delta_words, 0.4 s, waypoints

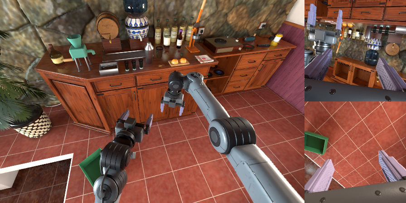R 109 581 488, 0 100 0, 97 0 -25, 94. L -57 445 347, 23 29 93, -97 0 24, 94. Base. Head -14 46. Camera 1725, 0 72 70, 100 0 0

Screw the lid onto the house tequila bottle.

R up 1 away 1 cw 1 L away 1 tipleft 1 B550450511 E500501
